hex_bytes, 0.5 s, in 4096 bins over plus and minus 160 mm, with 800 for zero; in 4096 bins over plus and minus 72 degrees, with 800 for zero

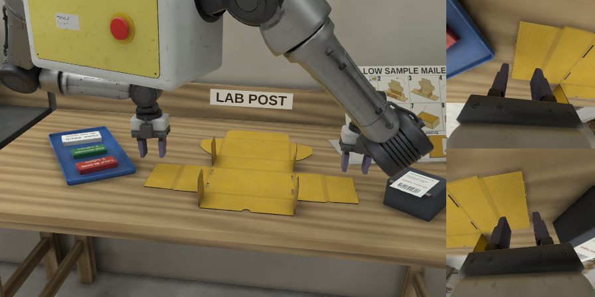R 358 535 1104, -5 100 1, 99 6 -12, 42. L -181 534 1171, 6 100 -1, 99 -6 -13, 42. Base. Camera 608, 1 41 91, 100 -2 0

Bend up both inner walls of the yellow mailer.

7E381DA497FD7F48018BD7E27DEA5F80E7FE8008D4800800800
